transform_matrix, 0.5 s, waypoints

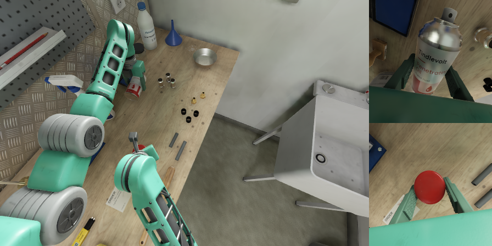R 293 239 959, 24 40 -88, 85 -52 0, 60. L 558 446 956, -16 -4 -99, 26 -96 0, 65. Base. Camera 254 27 1523, 38 19 -91, 45 -89 0
right matrix: 0.461 0.854 0.242 0.293 0.752 -0.521 0.404 0.239 0.471 -0.005 -0.882 0.959; gripper: 0.060
left matrix: 0.952 0.264 -0.157 0.558 0.261 -0.965 -0.042 0.446 -0.163 -0.001 -0.987 0.956; gripper: 0.065
base: 0.000 0.000 0.000

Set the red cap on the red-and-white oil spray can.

right matrix: 0.709 0.679 0.188 0.361 0.592 -0.719 0.364 0.168 0.382 -0.146 -0.912 1.018; gripper: 0.054
left matrix: 0.991 0.117 0.066 0.544 0.117 -0.993 -0.004 0.349 0.065 0.011 -0.998 0.982; gripper: 0.050
